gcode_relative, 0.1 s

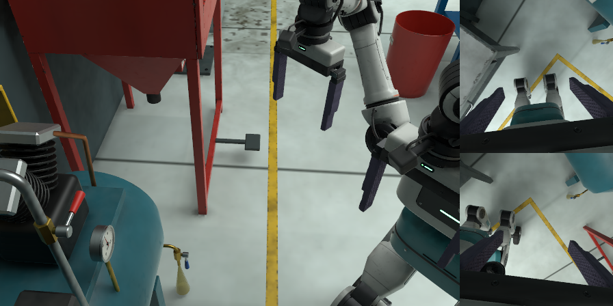R 247 -364 1052, 0 0 -100, 0 -100 0, 128. L 371 -39 1065, 0 0 -100, 0 -100 0, 128. Camera 832 85 1596, -47 -55 -68, -76 65 0

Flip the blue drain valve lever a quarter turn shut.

T1 G91 G1 X0.0 Y0.0 Z-8.7
T2 G91 G1 X0.1 Y0.0 Z-9.3
